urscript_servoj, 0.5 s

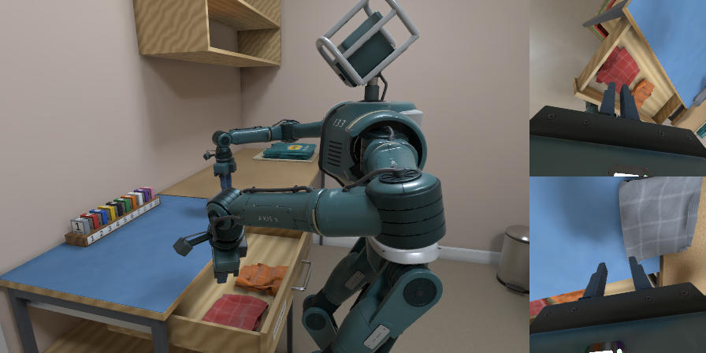R joints 76 51 -79 86 79 -94 -134, 508 -322 897, -3 -8 -100, -21 -97 8, 38. L joints 89 83 -102 117 99 -57 -134, 400 306 903, 19 -39 -90, 26 -87 43, 10. Torso joints 380. Base. Camera 247 928 1303, 8 -96 -27, -100 -8 -2
servoj([1.3251, 0.8903, -1.3701, 1.4976, 1.3711, -1.6363, -2.3409]) # right
rq_move(166) # right
servoj([1.5582, 1.4544, -1.7786, 2.0351, 1.7322, -0.9963, -2.3454]) # left
rq_move(232) # left
set_torso([0.380])
set_base([0.000, 0.000, 0.0000])

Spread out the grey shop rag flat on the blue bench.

servoj([1.3068, 0.8854, -1.3668, 1.3220, 1.3494, -1.5859, -2.5070]) # right
set_base([0.000, 0.000, -0.0001])
